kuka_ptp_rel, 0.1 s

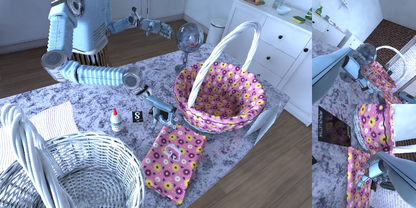R joints 32 69 -19 83 54 -53 -27, 616 -489 74, 1 -61 -79, 89 37 -28, 37, tips 16 47 128, 16 131 127, 7 70 81, -9 63 71, -20 61 62. L joints -7 17 -7 142 32 -35 69, 454 67 205, 26 -96 -14, -97 -25 -8, 108, tips 16 -23 126, 25 -155 127, 7 -155 127, -11 -156 122, -28 -156 103. Torso joints 317. Camera 677 -944 702, -14 67 -73, 96 26 6

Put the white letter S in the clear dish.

R: PTP_REL {A1 -1.57, A2 -0.09, A3 1.21, A4 2.82, A5 -3.30, A6 -1.44, A7 6.43}
R: GRIP(20.1)
R: SET_thumb({thumb_x 0.1, thumb_y 1.0, thumb_z 0.0})
R: SET_index({index_x 0.0, index_y -1.2, index_z 0.0})
